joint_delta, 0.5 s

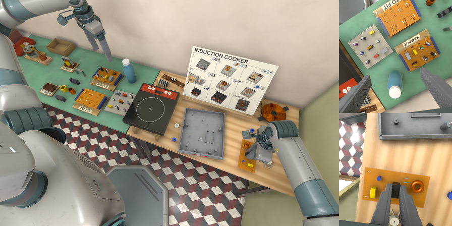R joints 89 50 -96 99 -92 83 -66, 618 -317 59, 0 0 -100, 91 42 1, 15. L joints 142 74 -125 116 109 -98 41, 453 458 268, -1 0 -100, -3 100 0, 103. Torso joints 533. Base. Camera 236 -230 828, 32 36 -87, 71 -71 -3

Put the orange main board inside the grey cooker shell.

R533396511556524530615494 L332352532438475650619474 B500500500
